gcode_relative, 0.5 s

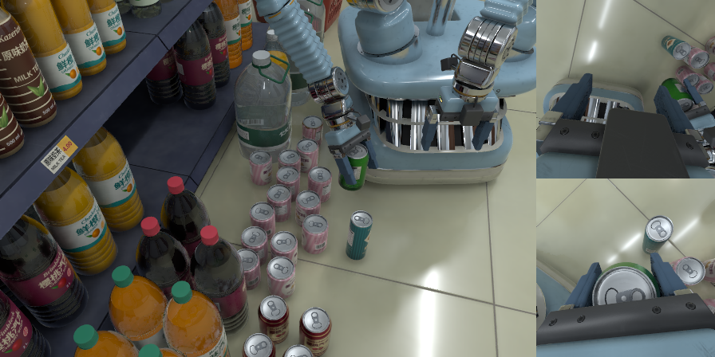R 376 -242 201, 43 38 -82, 66 -75 0, 70. L 443 -84 351, 0 0 -100, 0 -100 0, 94. Camera 1128 -431 950, -70 -3 -71, -2 100 -3

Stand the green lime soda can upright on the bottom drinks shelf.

T1 G91 G1 X7.7 Y-62.7 Z6.8 A-0.2 B-0.2 C-20.6 S64.5
